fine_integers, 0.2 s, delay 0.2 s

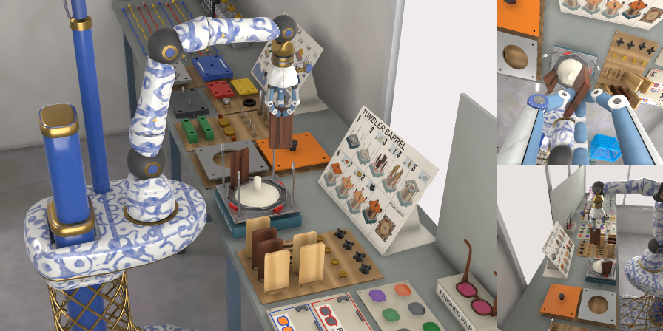R 460 3 361, 0 -1 -100, -29 -96 1, 10, tips 0 -17 147, 10 6 145, -9 6 145. Base. Camera -224 -1748 1349, 27 80 -53, 95 -32 0
45973,281,36149,31019,-4629,5,996,0,-1661,14687,999,573,14472,-893,609,14476,0,0,0

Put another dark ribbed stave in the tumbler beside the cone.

46628,4914,31613,27527,-15144,12,0,0,-8,13837,678,-504,14062,-503,-488,13986,-1,8,-1
